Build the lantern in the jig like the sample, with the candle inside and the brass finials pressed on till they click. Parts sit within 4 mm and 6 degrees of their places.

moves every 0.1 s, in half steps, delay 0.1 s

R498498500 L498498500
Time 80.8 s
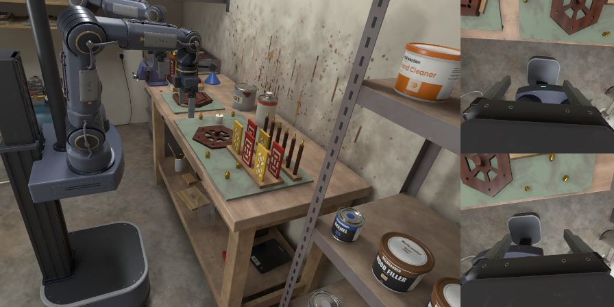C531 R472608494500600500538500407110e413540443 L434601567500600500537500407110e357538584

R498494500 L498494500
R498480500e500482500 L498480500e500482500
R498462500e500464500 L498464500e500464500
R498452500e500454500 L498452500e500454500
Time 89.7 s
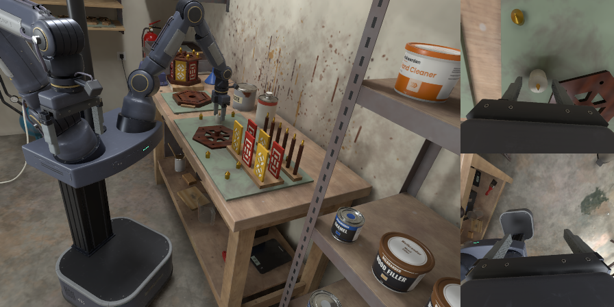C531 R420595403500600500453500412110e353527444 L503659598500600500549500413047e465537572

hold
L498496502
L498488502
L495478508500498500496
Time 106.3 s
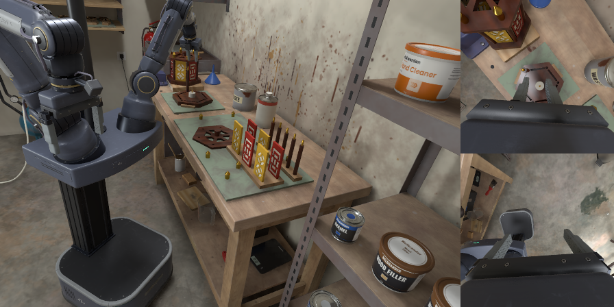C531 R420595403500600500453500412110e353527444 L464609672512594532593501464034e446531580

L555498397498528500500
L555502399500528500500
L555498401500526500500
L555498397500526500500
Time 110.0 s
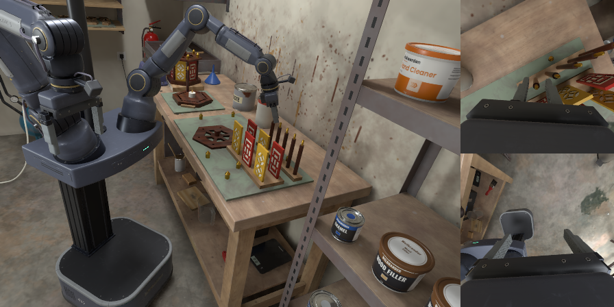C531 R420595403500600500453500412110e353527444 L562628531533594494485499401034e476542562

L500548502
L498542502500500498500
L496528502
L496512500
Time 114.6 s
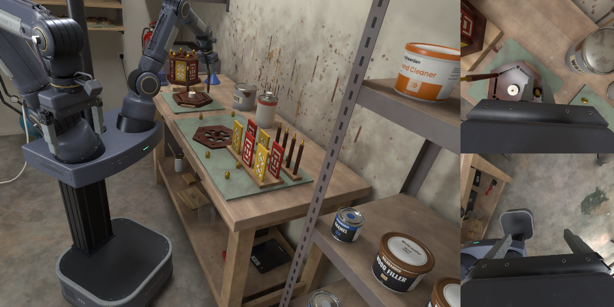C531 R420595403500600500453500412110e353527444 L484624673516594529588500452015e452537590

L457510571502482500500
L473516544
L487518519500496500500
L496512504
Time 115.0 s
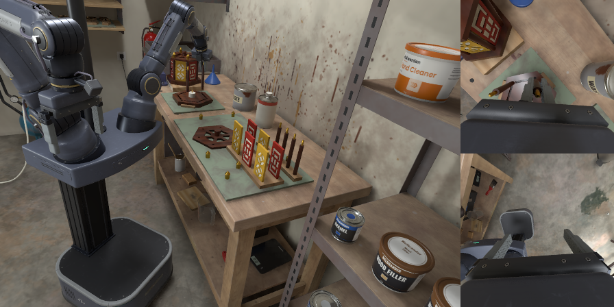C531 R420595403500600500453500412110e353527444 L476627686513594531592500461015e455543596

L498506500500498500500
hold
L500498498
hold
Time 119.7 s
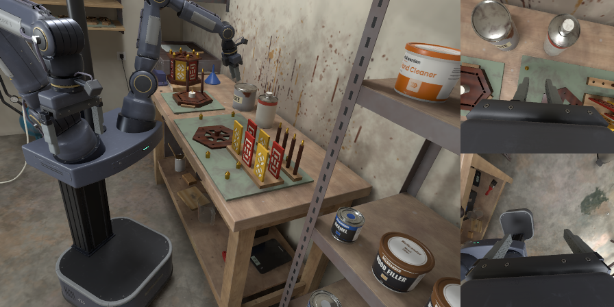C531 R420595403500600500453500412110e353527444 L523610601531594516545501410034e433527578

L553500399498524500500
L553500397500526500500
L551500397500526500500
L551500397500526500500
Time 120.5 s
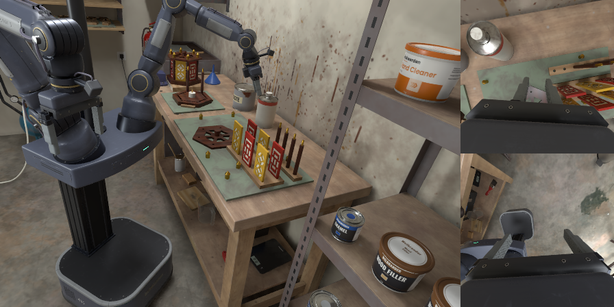C531 R420595403500600500453500412110e353527444 L546610558534594504510500401034e454532574

L551500397500526500500
L551504399498524500500
L551508399498524498500
L549520401500524498500
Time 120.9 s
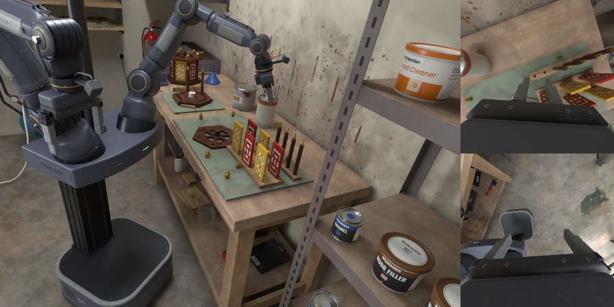C531 R420595403500600500453500412110e353527444 L558612536534594497492500400034e467537567

L544532409500522500500e566542464
L535552426500518500500e558544470
L525562454498512498500
L512552475
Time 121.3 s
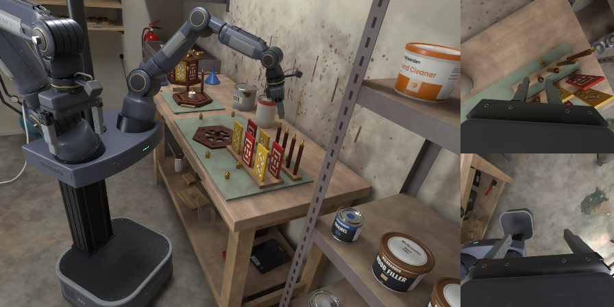C531 R420595403500600500453500412110e353527444 L566622521533594493479500402034e479546560

L503532492500502498500
L498516500
L498506502
hold
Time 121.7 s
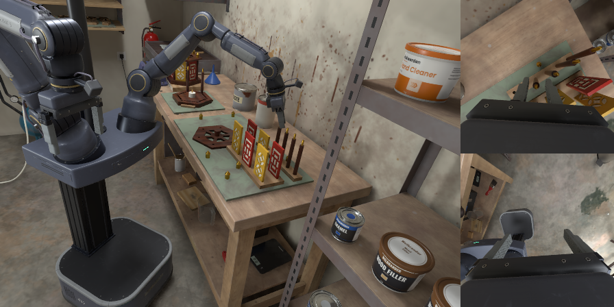C531 R420595403500600500453500412110e353527444 L567627519534594493478500402034e481547559

L498500502
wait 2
L498508500
L500520500
L500538502
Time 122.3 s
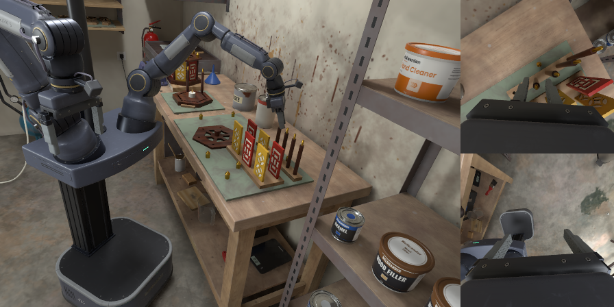C531 R420595403500600500453500412110e353527444 L567628519534594493478500402034e482548559

L500548502
L498540502
L498528500
L498512500
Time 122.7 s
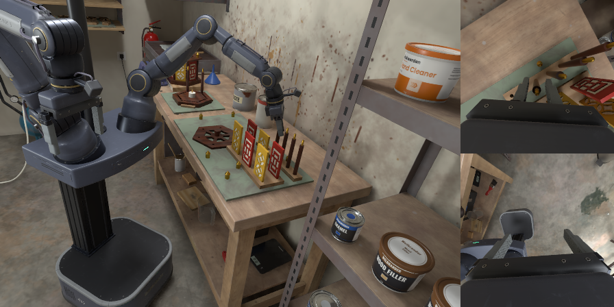C531 R420595403500600500453500412110e353527444 L567637519534594493478500402034e484550558

L498504502
hold
L498498502500500500466
hold
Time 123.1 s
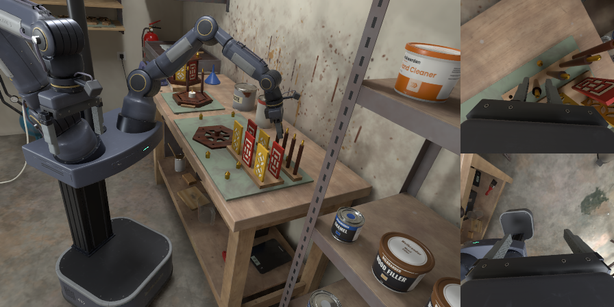C531 R420595403500600500453500412110e353527444 L567638519534594493478500402034e484550558

hold
hold
hold
hold
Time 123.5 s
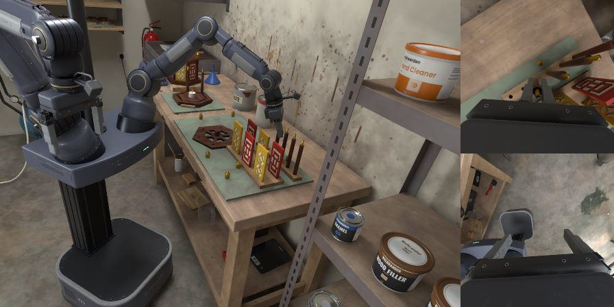C531 R420595403500600500453500412110e353527444 L567638519534594493478500402014e484550558

L500496500
L500484500
L498472502
L494464506
L487464515498496500500
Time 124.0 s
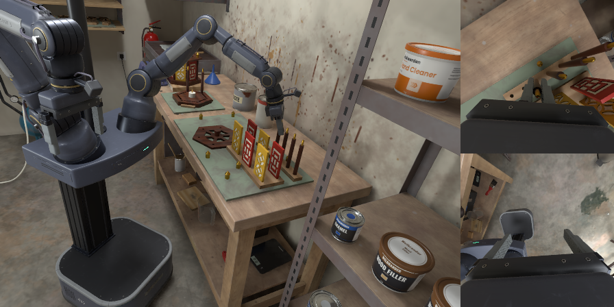C531 R420595403500600500453500412110e353527444 L567634520534594493478500402014e483549559

L471472538500488500500
L458478565500482500500
L442486584500478500500
L435492598500474502500
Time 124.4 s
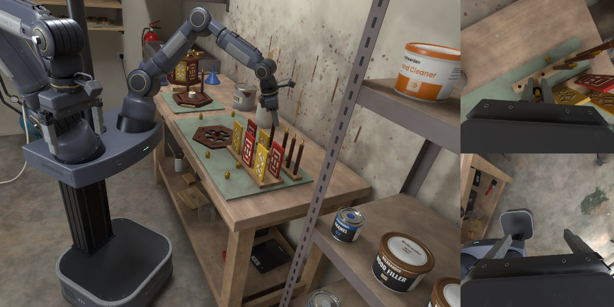C531 R420595403500600500453500412110e353527444 L559629532535594496490500401014e474541565

L433496600500472502500
L433496600500470500500
L433496598500472500500
L431494600500472502500
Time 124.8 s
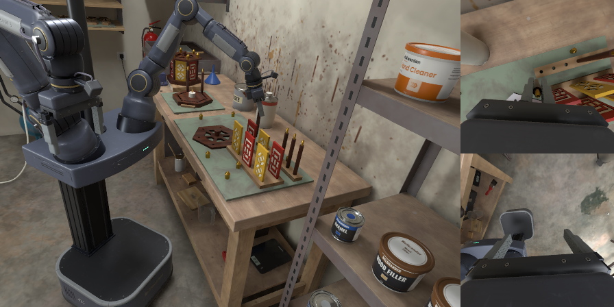C531 R420595403500600500453500412110e353527444 L545628553535594503510499401014e460534572

L431494600500472502500
L433494600502472500500
L433496598502472500500
L433496598500472500500
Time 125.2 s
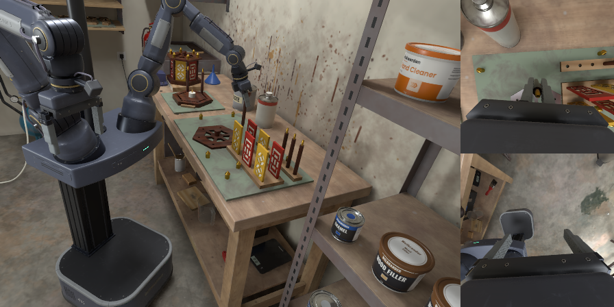C531 R420595403500600500453500412110e353527444 L530628574533594510531500405014e446529576

L431494600500472500500
L431494600500472500500
L429494600500472502500
L432496596500472502500
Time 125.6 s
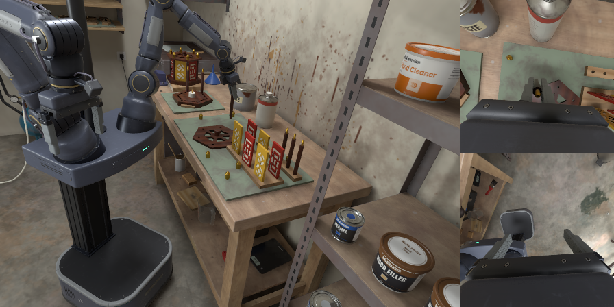C531 R420595403500600500453500412110e353527444 L516627594530594516549499413014e434527578

L429496598500472500500
L427494597502472500500
L424494595502470500500
L424496591500472500500
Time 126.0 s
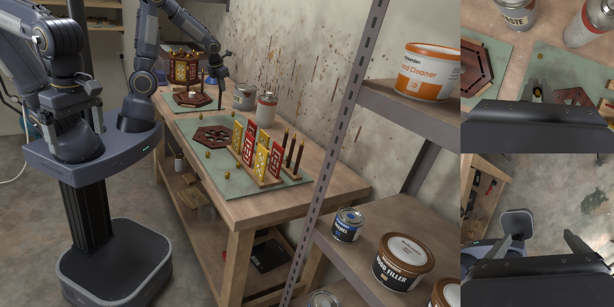C531 R419595403500600500453500412110e353527444 L501626614526594523566500425014e426526577

L422496593500472500500
L420494593500470500500
L418494589502470500500
L416494587502472502500
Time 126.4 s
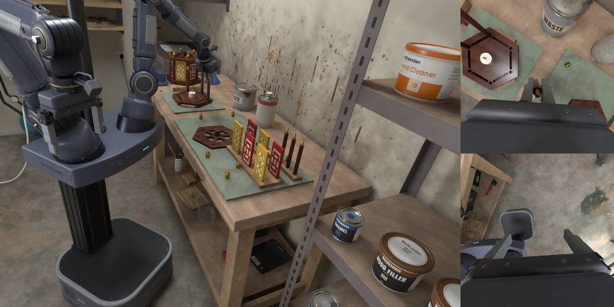C531 R419595403500600500453500412110e353527444 L484625634521594527581499441014e423525575

L416494585500472502500
L412496584500472500500
L412496582500472500500
L411496578502472500500
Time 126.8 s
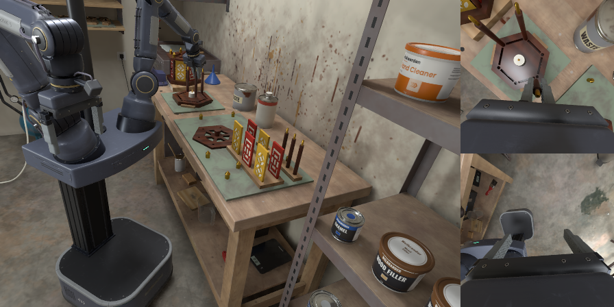C531 R419595403500600500453500412110e353527444 L465624651515594531591499458014e426526575

L409496578502470500500
L409496574502472500500
L415502569500474500500
L430510556500480500500e568528537
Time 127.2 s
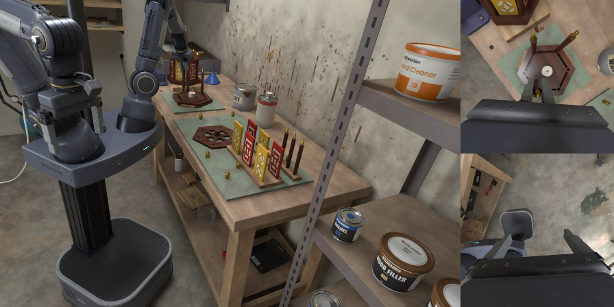C531 R419595403500600500453500412110e353527444 L447624666508594533597500478014e440529580

L456518535500486500500
L479520515
L494514504
L498506500
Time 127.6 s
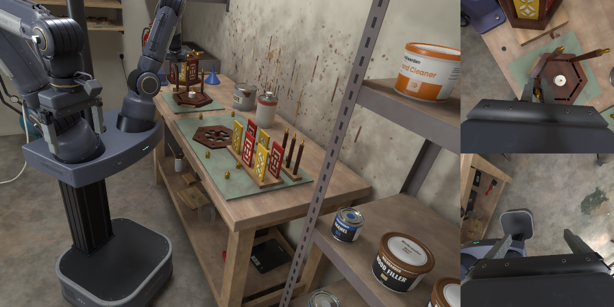C531 R419595403500600500453500412110e353527444 L440628671506594533599500484014e446533585

hold
hold
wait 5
L500506498502500500500
L500512498
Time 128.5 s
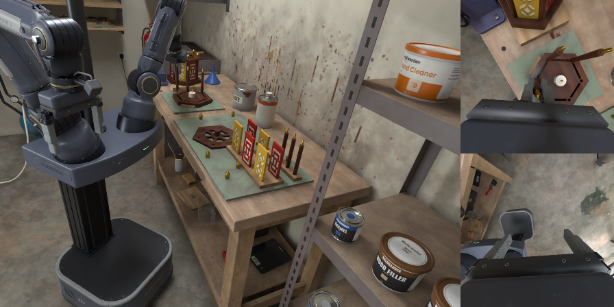C531 R419595403500600500453500412110e353527444 L440628671506594534599500484014e447533585

L500518498
L498522500
L498522500
L500520500
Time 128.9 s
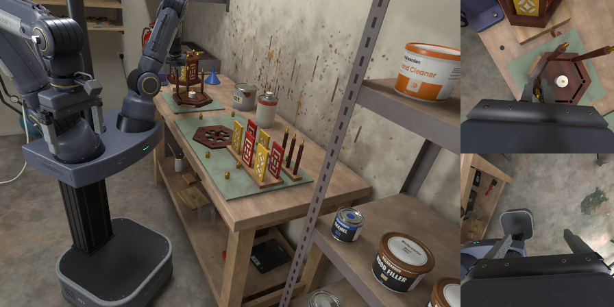C531 R419595403500600500453500412110e353527444 L441633671506594534599500483014e449534587

L500518498
L500514498
L498508500
hold
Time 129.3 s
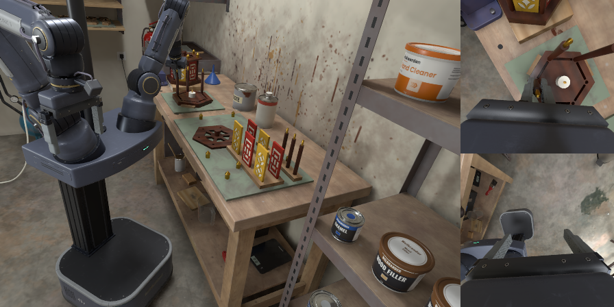C531 R419595403500600500453500412110e353527444 L441636671506594534599500484014e450536589

hold
hold
L500498498500500500515
hold
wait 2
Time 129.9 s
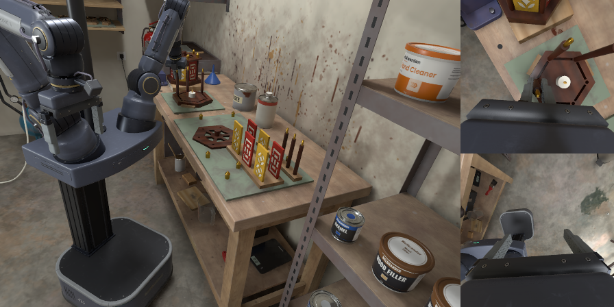C531 R419595403500600500453500412110e353527444 L441636671506594534599500484029e450536588

hold
hold
L498492500
L498480500
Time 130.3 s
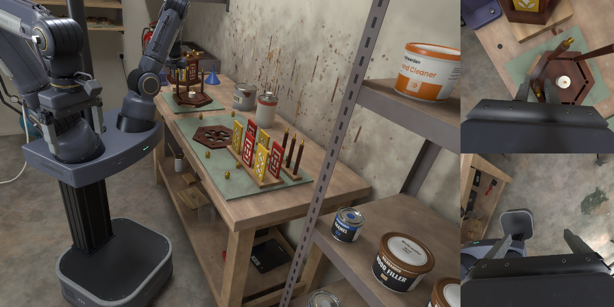C531 R419595403500600500453500412110e353527444 L441636671506594534599500484029e450535588

L498454500
L500426500
L507410490500502500500
L516406477500506500500
